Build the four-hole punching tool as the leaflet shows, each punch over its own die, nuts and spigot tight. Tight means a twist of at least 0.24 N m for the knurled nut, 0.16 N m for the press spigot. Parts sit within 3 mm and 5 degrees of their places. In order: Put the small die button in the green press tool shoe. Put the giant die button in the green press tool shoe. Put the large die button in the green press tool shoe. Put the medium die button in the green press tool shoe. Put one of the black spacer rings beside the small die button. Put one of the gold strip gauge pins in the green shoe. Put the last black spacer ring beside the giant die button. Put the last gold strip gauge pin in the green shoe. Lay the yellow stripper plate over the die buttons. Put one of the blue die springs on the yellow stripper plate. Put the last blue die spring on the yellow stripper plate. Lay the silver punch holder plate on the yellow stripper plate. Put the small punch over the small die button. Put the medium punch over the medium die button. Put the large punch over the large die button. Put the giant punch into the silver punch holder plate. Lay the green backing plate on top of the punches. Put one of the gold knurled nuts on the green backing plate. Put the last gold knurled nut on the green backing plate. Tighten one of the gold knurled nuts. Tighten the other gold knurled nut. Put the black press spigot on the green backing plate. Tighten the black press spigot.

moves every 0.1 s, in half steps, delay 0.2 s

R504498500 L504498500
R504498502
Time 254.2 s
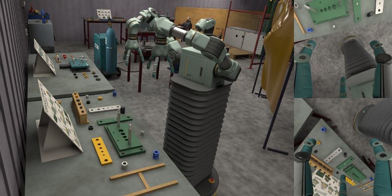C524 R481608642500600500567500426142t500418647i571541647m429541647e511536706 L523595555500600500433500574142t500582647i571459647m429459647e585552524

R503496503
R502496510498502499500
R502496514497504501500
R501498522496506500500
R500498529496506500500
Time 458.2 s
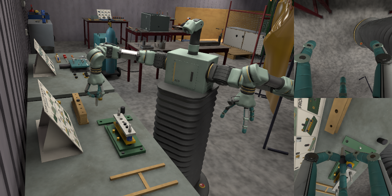C524 R441641553500600500591500541014t500484632i513507632m488507631e440588623 L621630488500600500418500558142t500582647i571459647m429459647e686592504

R585500437500456500500
R587500431500456500500
R591500426500458500500
R596498422500462500500
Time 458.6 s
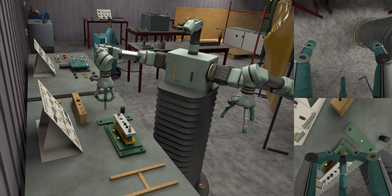C524 R456641541500600500576500565014t500484632i513507632m488507631e442587610 L621630488500600500418500558142t500582647i571459647m429459647e686592504

R598500424498466499500
R597502428498474499500
R581508443498482499500
R556516462
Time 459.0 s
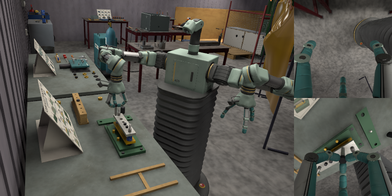C524 R473642527500600501561500580014t500484632i513508632m488507631e447586593 L621630488500600500418500558142t500582647i571459647m429459647e686592504

R530518480
hold
Rt500505497i494495496m505496497
hold
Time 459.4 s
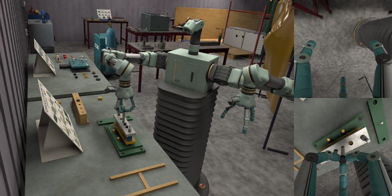C524 R480645521500600500558500582014t500484632i513508632m488507631e450588585 L621630488500600500418500558142t500582647i571459647m429459647e686592504

hold
hold
hold
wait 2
R496496505
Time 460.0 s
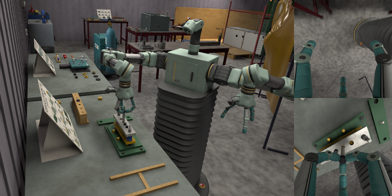C524 R480645521500600500558500582014t500484632i513507632m488507632e450588585 L621630488500600500418500558142t500582647i571459647m429459647e686592504

hold
R499496504
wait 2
R499498504
R498500503
R498502503
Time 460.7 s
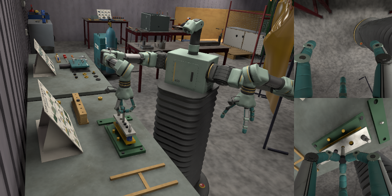C524 R480645522500600500558500582014t500484632i513507632m488507632e450588586 L621630488500600500418500558142t500582647i571459647m429459647e686592504

R498504503
R499504504i495494496
R499506504
hold
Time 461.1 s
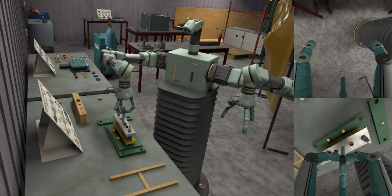C524 R480646522500600500558500582014t500484632i513507632m488507632e450589586 L621630488500600500418500558142t500582647i571459647m429459647e686592504

hold
hold
R502506501499500502500
R502516501498500503500
R502526501
